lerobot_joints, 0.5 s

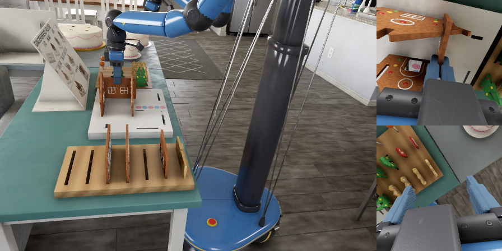R joints 35 -1 117 0 -96 -17, 414 -449 253, 28 -20 -94, -32 -94 10, 94. L joints -30 25 59 0 -84 35, 514 -37 118, 0 0 -100, 9 -100 0, 7. Torso joints 816. Base. Camera 378 1033 549, -13 -86 -50, -99 10 9
{"right_j1.pos": 34.9, "right_j2.pos": -1.1, "right_j3.pos": 117.1, "right_j4.pos": -0.2, "right_j5.pos": -96.3, "right_j6.pos": -17.1, "right_grip.pos": 100, "left_j1.pos": -30.2, "left_j2.pos": 25.3, "left_j3.pos": 59.4, "left_j4.pos": 0.0, "left_j5.pos": -84.4, "left_j6.pos": 35.3, "left_grip.pos": 7, "t1.pos": 816.4, "forward.pos": 0.0, "left.pos": 0.0, "turn_left.pos": 0.0}

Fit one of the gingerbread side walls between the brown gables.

{"right_j1.pos": 34.9, "right_j2.pos": -1.1, "right_j3.pos": 117.1, "right_j4.pos": -0.2, "right_j5.pos": -96.3, "right_j6.pos": -17.1, "right_grip.pos": 100, "left_j1.pos": -30.2, "left_j2.pos": 25.9, "left_j3.pos": 56.1, "left_j4.pos": 0.0, "left_j5.pos": -81.7, "left_j6.pos": 35.2, "left_grip.pos": 8, "t1.pos": 816.4, "forward.pos": 0.0, "left.pos": 0.1, "turn_left.pos": 0.0}
